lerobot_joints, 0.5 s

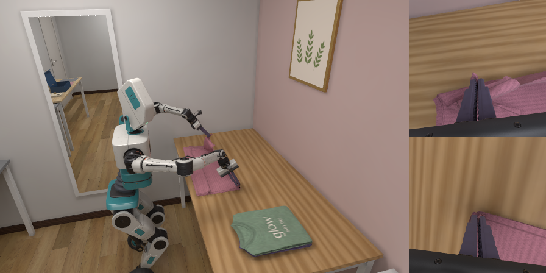R joints 98 35 -109 78 79 -58 139, 667 -226 48, 46 0 -89, -89 0 -46, 4. L joints 112 56 -105 108 70 -66 57, 601 273 179, 64 1 -77, 1 -100 0, 4. Torso joints 283. Base. Camera 174 -1545 1050, 19 88 -43, 97 -23 -3
{"right_j1.pos": 98.0, "right_j2.pos": 35.0, "right_j3.pos": -108.5, "right_j4.pos": 77.9, "right_j5.pos": 78.7, "right_j6.pos": -58.3, "right_j7.pos": 138.9, "right_grip.pos": 3, "left_j1.pos": 111.8, "left_j2.pos": 56.2, "left_j3.pos": -104.5, "left_j4.pos": 107.7, "left_j5.pos": 69.6, "left_j6.pos": -65.9, "left_j7.pos": 57.4, "left_grip.pos": 3, "t1.pos": 282.8, "forward.pos": 0.0, "left.pos": 0.0, "turn_left.pos": 0.0}

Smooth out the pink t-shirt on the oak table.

{"right_j1.pos": 98.5, "right_j2.pos": 36.9, "right_j3.pos": -109.3, "right_j4.pos": 82.4, "right_j5.pos": 74.6, "right_j6.pos": -57.0, "right_j7.pos": 143.2, "right_grip.pos": 1, "left_j1.pos": 111.2, "left_j2.pos": 59.7, "left_j3.pos": -104.8, "left_j4.pos": 114.2, "left_j5.pos": 63.9, "left_j6.pos": -65.2, "left_j7.pos": 62.1, "left_grip.pos": 1, "t1.pos": 282.8, "forward.pos": 0.1, "left.pos": 0.0, "turn_left.pos": 0.0}
